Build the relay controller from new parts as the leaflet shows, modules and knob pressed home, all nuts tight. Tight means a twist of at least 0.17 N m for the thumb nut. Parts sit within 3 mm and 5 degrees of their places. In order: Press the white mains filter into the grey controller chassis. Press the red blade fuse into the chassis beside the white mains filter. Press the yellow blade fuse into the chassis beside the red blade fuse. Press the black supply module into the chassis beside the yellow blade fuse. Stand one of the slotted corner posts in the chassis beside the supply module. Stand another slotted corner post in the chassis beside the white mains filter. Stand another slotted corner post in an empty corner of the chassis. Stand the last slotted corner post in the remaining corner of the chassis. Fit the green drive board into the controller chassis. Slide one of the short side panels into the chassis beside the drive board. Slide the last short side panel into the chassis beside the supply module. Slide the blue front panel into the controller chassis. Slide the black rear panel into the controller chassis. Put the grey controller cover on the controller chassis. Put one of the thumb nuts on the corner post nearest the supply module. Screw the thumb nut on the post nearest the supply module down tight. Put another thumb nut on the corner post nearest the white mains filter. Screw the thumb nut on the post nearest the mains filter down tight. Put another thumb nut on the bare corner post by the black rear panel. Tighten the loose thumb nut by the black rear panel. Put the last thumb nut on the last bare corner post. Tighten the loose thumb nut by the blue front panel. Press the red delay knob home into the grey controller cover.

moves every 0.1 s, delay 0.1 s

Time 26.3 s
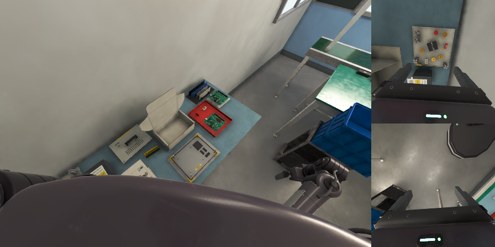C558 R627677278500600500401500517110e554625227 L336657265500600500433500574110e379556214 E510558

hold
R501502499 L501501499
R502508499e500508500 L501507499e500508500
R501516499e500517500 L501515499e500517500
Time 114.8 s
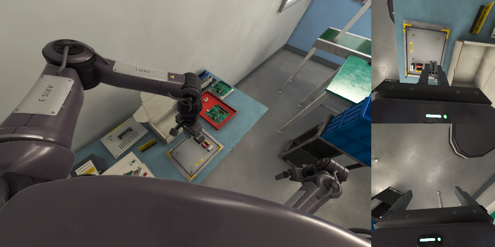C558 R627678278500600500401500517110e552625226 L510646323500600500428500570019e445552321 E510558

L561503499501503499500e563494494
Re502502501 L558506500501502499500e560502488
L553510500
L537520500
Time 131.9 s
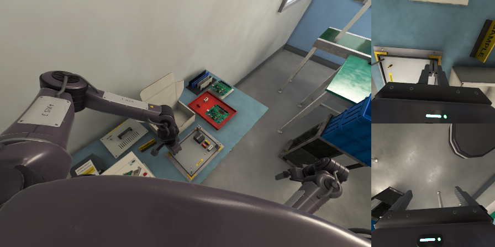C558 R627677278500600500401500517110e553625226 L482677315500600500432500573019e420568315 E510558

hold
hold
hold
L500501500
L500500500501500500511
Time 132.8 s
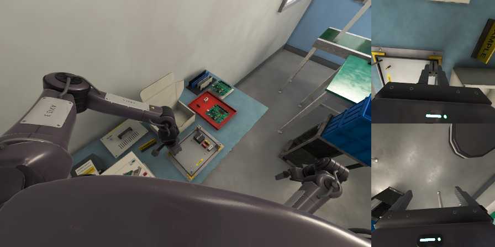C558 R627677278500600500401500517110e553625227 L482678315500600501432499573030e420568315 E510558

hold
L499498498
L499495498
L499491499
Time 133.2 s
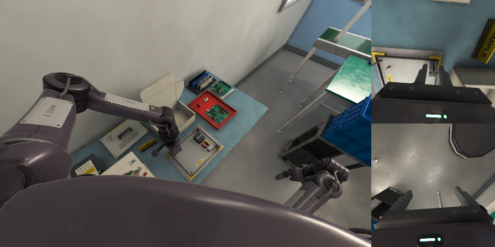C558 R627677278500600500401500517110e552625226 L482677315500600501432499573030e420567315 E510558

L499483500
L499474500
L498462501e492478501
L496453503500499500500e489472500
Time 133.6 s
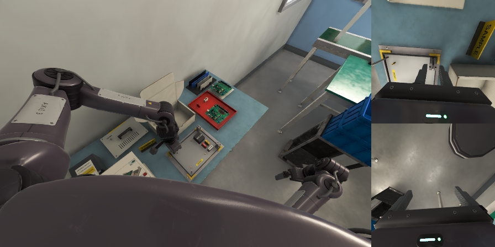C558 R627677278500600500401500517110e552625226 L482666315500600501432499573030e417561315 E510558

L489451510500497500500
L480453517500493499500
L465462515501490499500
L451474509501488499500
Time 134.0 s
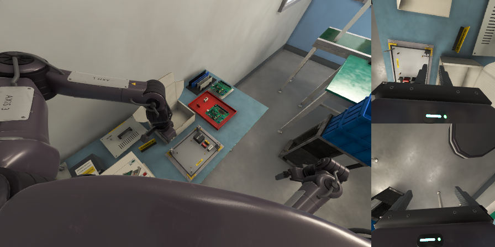C558 R627677278500600500401500517110e552625226 L473646321501600502425499566030e404551309 E510558

L443485502501486499500
L440492497502485499500e453495452
L441495495502484499500
L442496494502483499500
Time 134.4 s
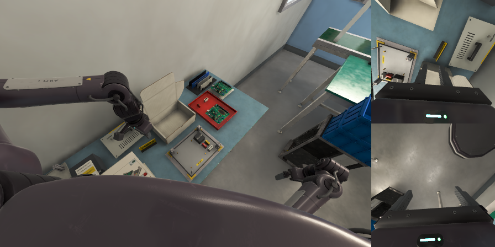C558 R627677278500600500401500517110e553625227 L448641321503600505412500548030e383549288 E510558

L441498492502482499500
L440500491503482500500
L440502490503482500500
L441502489502481500500
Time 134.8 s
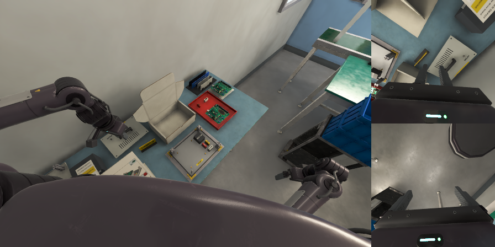C558 R627677278500600500401500517110e553625227 L421641318502600509402500522030e372552260 E510558

L442503487502481500500e496507446
L443504486503481500500
L444506482503481501500
L444508478503482501500
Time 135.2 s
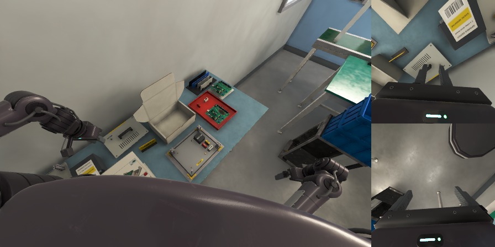C558 R627677278500600500401500517110e553625227 L395644312499599513400500492030e372555236 E510558

L447509474503483501500e509503456
L450510470503483501500e512505460
L451511469502484501500e512504466
L450512470502485501500
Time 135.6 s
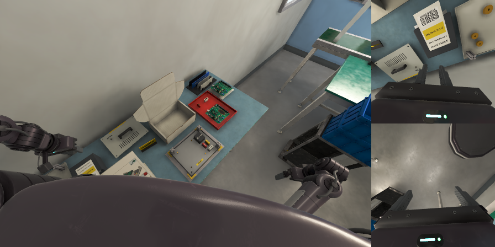C558 R627677278500600500401500517110e553625227 L372649300494599516406500467030e377556219 E510558

L448512474502486501500
L447513478502487502500
L450517485502490502500e500505501
L456522491501493501500e496508510
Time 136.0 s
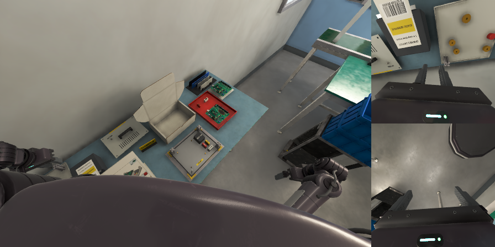C558 R627677279500600500401500517110e554625227 L349656290490598517414500450030e379557215 E510558

L467526498e493509518
L479527503
L490521505500499501500
L496512504
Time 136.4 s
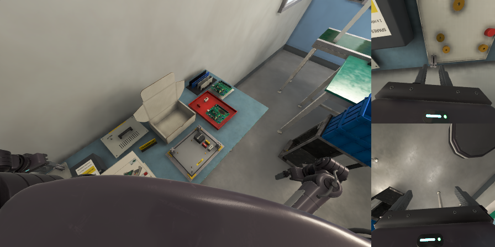C558 R628677278500600500401500517110e554625227 L338667291489598517415500447030e376560223 E510558

L499505500
L501500499
hold
hold
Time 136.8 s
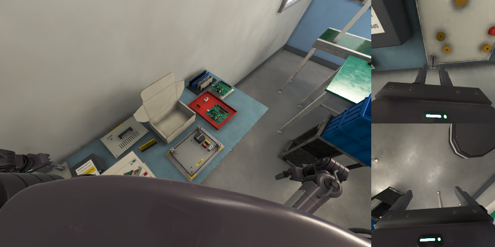C558 R627677278500600500401500517110e554625227 L338668292488598517416499447030e375560224 E510558

L500504500
L500510501500499500500
L499517502
L498522504
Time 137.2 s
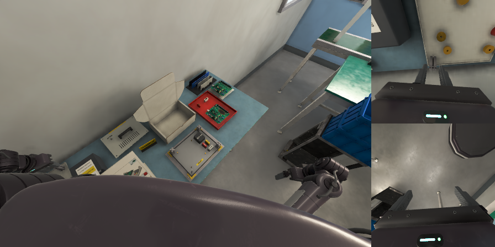C558 R627677278500600500401500517110e554625227 L337673292488598517416499446030e375561227 E510558

L498519503501500500500
L499512501
hold
L501500499
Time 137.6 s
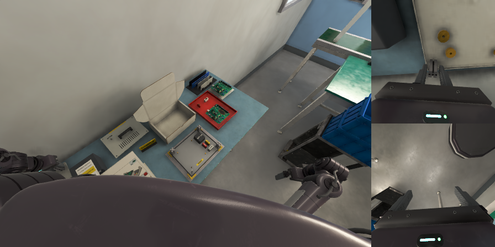C558 R628677278500600500401500517110e554625227 L337679293489598518416500446030e374563231 E510558

L501499499500500500470
hold
hold
hold
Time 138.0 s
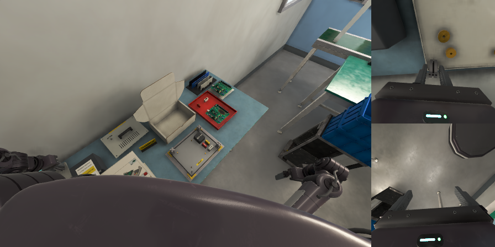C558 R627677278500600500401500517110e554625227 L337679294489598518416500446020e374563231 E510558

hold
hold
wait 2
L501497498
L501494498
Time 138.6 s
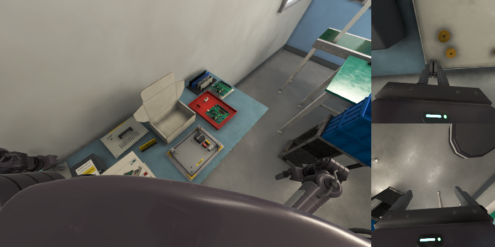C558 R627677278500600500401500517110e554625227 L337679293489598518416500446019e374563231 E510558

L501491499
L502486499
L506475495e504493482
L511463491e507492473
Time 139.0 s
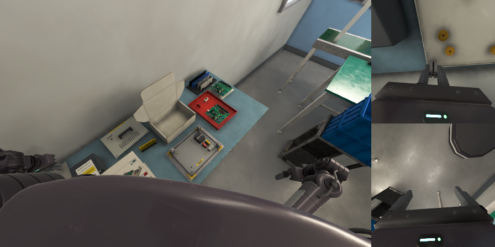C558 R628677278500600500401500517110e554625227 L338672293489598518416500446019e375561226 E510558

L520457491500502500500
L531457495500507500500
L545465503500514500500
L555475512500520500500e504492491
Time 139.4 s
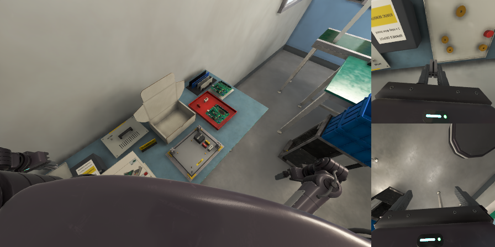C558 R627678279500600500401500517110e554626227 L351655292490598519411500455019e379556215 E510558

L558482520500524499500e499495501
L558484525500526499500e495498511
L556485529500528500500e491497521
L554486531500530500500e489499529
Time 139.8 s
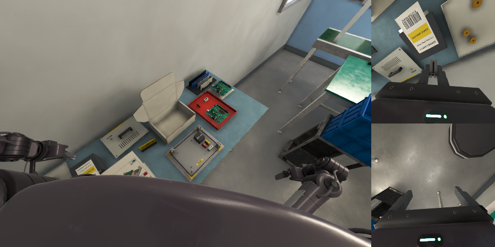C558 R627677279500600500401500517110e554625227 L375647302498598521400499493019e377554218 E510558

L555487528500532499500e489499532
L557488526500533499500e489498536
L560491520500533500500e491499538
L562492516500534500500e493499542
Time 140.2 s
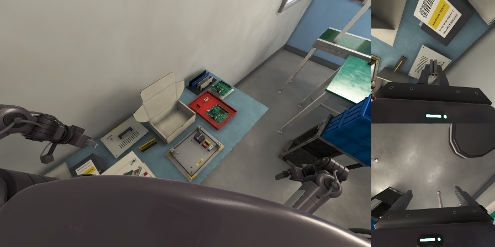C558 R627677278500600500401500517110e553625227 L401643314509598519409500542019e372553234 E510558

L562493513500535500500e495498546
L562495511500535500500
L563497509500535499500
L563498507500536499500
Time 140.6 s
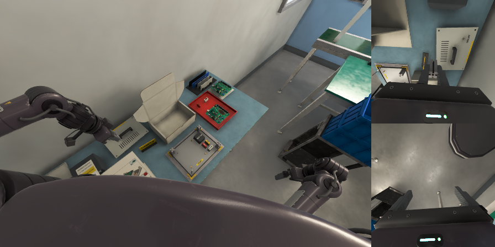C558 R627677278500600500401500517110e553625227 L428641319517598511444500583019e372552257 E510558

L563499505501535500500
L563501504500535500500
L563503502500534499500e530498565
L562504499500533499500e537497560
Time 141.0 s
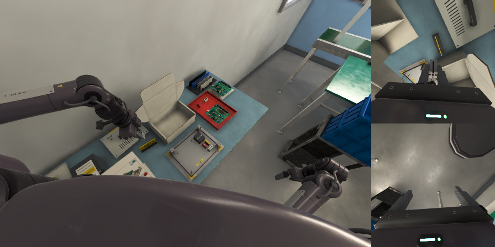C558 R627677278500600500401500517110e553625226 L456642321521598501495500600019e381551285 E510558

L561504491500532500500e543499556
Re501501501 L559505482500530500500e545502548
L555505472501528499500e545503540
L551504463501527499500
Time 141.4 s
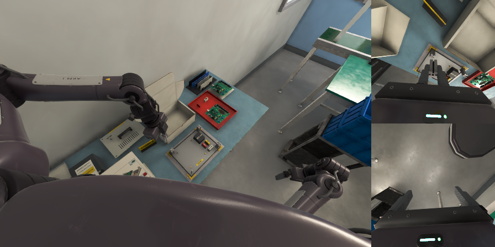C558 R627677278500600500401500517110e552625226 L481645314519598491541500591019e400551306 E510558

L546504457500525499500
L542505455500523500500
L538508457500517500500
L534514461500510500500e546512515
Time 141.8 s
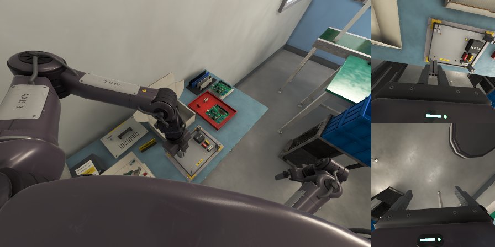C558 R627677278500600500401500517110e552625226 L501648296515598485570500572019e422556318 E510558

L524523472500505499500
L513528484
L504524492
L500515498
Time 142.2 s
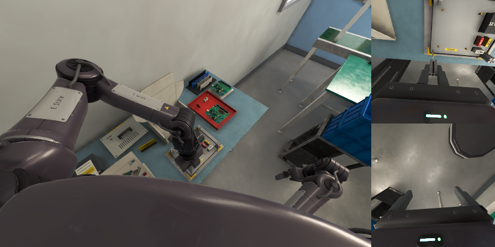C558 R627677278500600500401500517110e552625227 L508658287515598485573500569019e432563319 E510558

L498507500
hold
hold
L500499499
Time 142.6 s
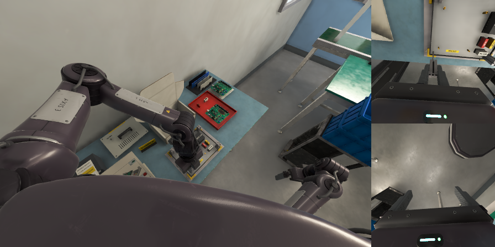C558 R627677278500600500401500517110e552625227 L508660287515598485573500569019e433564319 E510558

hold
L499502499
L499505499
L499506499499500500500
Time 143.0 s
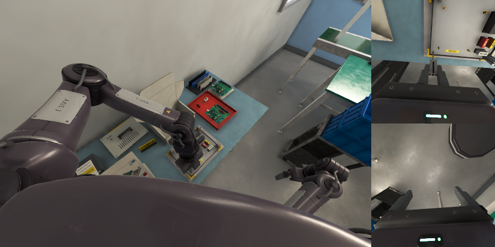C558 R627677278500600500401500517110e552625227 L508661287515598485573500569019e433565319 E510558

L499507499
L499511499
L499515499
L500521499
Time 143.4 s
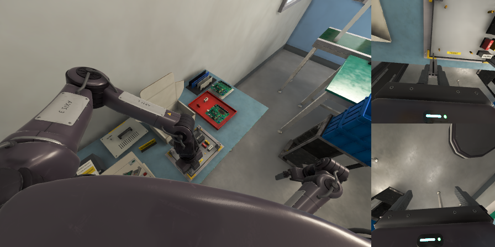C558 R627677278500600500401500517110e552625227 L508666287515598484573501569019e434568319 E510558

L500525499
L500522499
L500517500
L500512500e504504499
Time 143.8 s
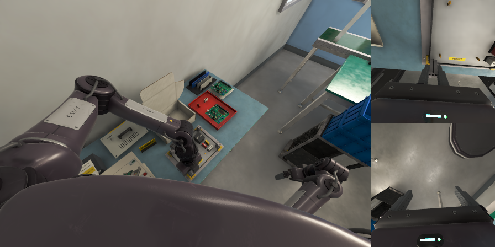C558 R627677278500600500401500517110e552625227 L508676287515598484573501569019e435573317 E510558

L500508500
hold
hold
hold
L500500500500500500511
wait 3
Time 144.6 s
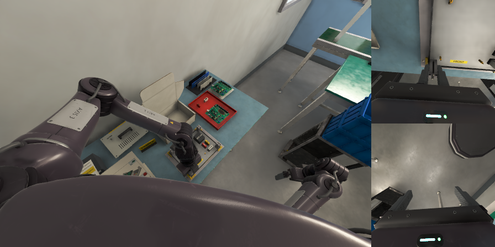C558 R627677278500600500401500517110e553625227 L508678287515598484573501569019e436574317 E510558

hold
hold
L499498498
L499495498
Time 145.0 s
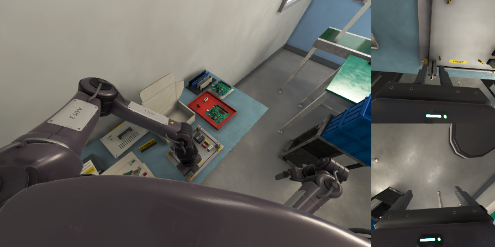C558 R627677278500600500401500517110e552625226 L508678287515598484573501569030e436574317 E510558

L499490499
L499483500
L499476500501500500500
L499470503503500502500
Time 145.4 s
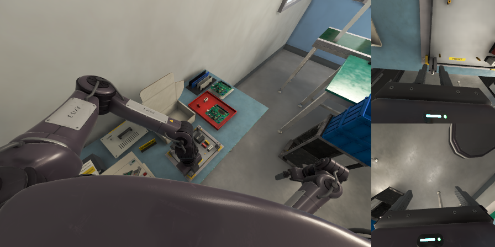C558 R627677278500600500401500517110e552625227 L508673287515598484573500569030e434570318 E510558

L499468507505500505500
L499472507507500507500e520477507
L499477507509500508500e525480506
L499484505508500508500
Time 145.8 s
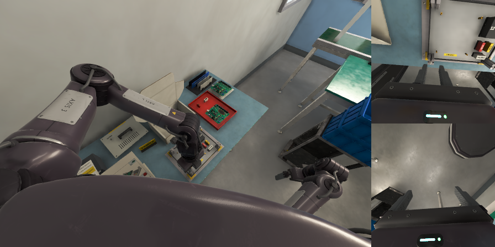C558 R627677278500600500401500517110e552625227 L508660290507599493573500569030e442561321 E510558

L499490503506500506500
L498495501
hold
hold
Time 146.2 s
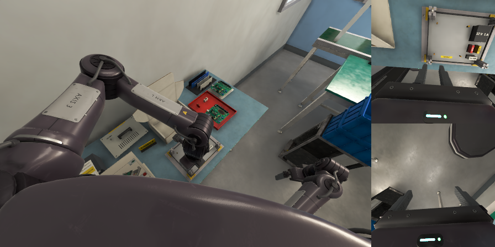C558 R627677278500600500401500517110e552625227 L508656292500600500572500569030e446559321 E510558

hold
hold
hold
L499500498
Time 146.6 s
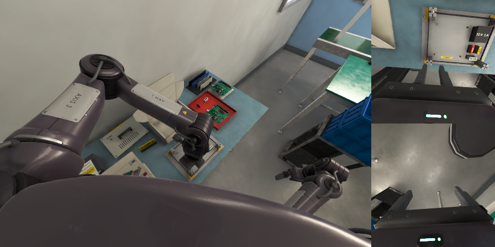C558 R627677278500600500401500517110e552625227 L508656292500600500573500569030e447559321 E510558

L498501498
hold
hold
hold
